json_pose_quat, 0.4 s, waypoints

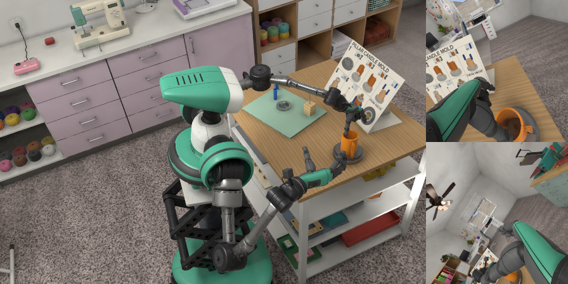R 351 -363 455, 53 85 8, 85 -53 -4, 96, tips 15 -12 123, 21 106 124, 4 106 125, -13 107 122, -28 104 102. L 693 3 152, 7 -21 -98, -94 -34 1, 72, tips 15 12 123, 15 -106 124, 6 -44 74, -10 -40 66, -21 -39 60. Base. Camera -90 -1180 1369, 9 74 -67, 96 -24 -14
{"right": {"position": [0.351, -0.363, 0.455], "rotation": [0.371, -0.599, -0.316, -0.636], "gripper": 0.096, "thumb": [0.015, -0.012, 0.123], "index": [0.021, 0.106, 0.124], "middle": [0.004, 0.106, 0.125], "ring": [-0.013, 0.107, 0.122], "little": [-0.028, 0.104, 0.102]}, "left": {"position": [0.693, 0.003, 0.152], "rotation": [0.068, 0.814, -0.571, 0.088], "gripper": 0.072, "thumb": [0.015, 0.012, 0.123], "index": [0.015, -0.106, 0.124], "middle": [0.006, -0.044, 0.074], "ring": [-0.010, -0.040, 0.066], "little": [-0.021, -0.039, 0.060]}, "base": [0.000, 0.000, 0.000]}

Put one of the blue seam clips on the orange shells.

{"left": {"position": [0.683, 0.045, 0.172], "gripper": 0.043, "thumb": [0.015, -0.007, 0.124], "index": [0.015, -0.085, 0.125], "little": [-0.022, -0.040, 0.060]}}
